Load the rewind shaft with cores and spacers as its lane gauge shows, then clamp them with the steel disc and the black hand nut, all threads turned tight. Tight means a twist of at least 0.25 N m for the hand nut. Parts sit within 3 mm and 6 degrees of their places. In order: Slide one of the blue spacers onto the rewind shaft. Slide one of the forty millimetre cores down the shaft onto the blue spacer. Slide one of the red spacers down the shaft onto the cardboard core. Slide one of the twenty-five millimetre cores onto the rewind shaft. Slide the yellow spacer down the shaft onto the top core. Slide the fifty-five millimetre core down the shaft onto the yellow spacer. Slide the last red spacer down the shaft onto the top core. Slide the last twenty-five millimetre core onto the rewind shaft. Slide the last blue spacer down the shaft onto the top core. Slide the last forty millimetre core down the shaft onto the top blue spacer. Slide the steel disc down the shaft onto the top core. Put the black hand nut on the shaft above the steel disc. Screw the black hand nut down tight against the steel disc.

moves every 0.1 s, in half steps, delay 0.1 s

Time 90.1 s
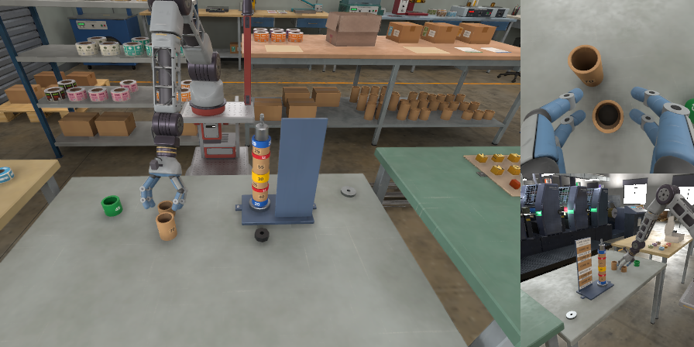C535 R427653418496582443400500507069t518458647i518542646m482542646r482458646e432518498

R500508500t500508500i500491500m500491500r500509500
R500504500t500510500i500489500m500489500r500511500
Rt500504500i500494500m500494500r500506500
R500502500t500514497i500480496m500480496r500520496
Rt500502500i500499500m500499500r500500501
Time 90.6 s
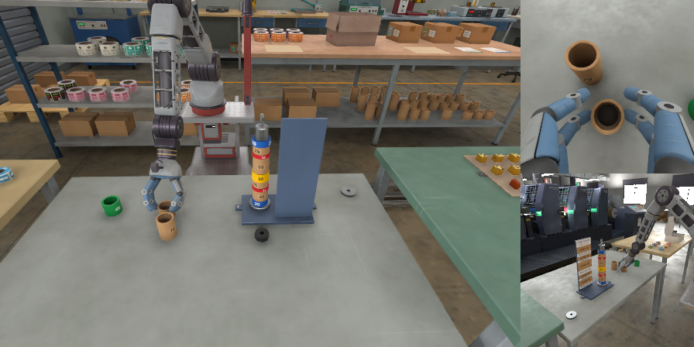C535 R427655418496582443400500507047t518468647i518531646m482532646r482468646e432519496

Rt500503500i500496500m500495500r500506500
Rt500497502i500506502m500498501r500502501
R500500500t500499501
R500496500m500497500
R501488502t500499500m500496500r500503499
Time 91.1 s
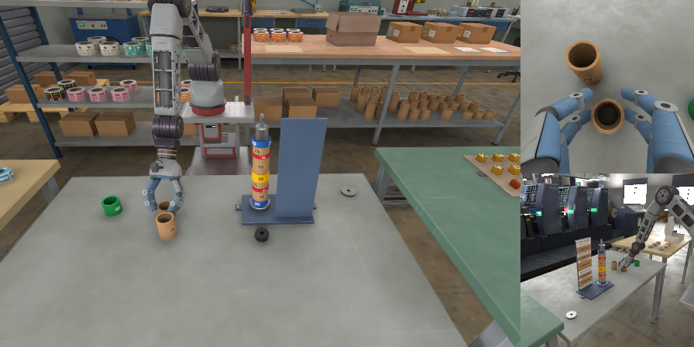C535 R427654418496582443400500507040t518472647i518528647m482531647r482469647e432519496

R507468501500498500500r500504499
R514448502500496500500m500495500
R531428506500494500500m500495499r500504499
R547414507500492500500r500505499
R556408508500490500500m500494499
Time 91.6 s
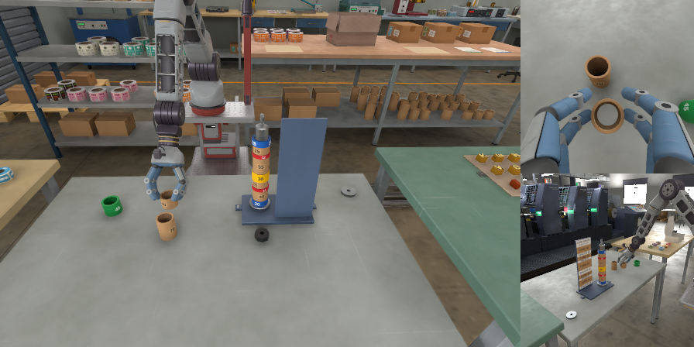C535 R432641419498582443400500504042t518471647i518529647m482531647r482469647e434512503

R559410509501490502500m500494499
R560410511500488500500m500494498r500506499
R561410510500488500500
R563412509500488500500m500493498
R566412510502488499500r500507499
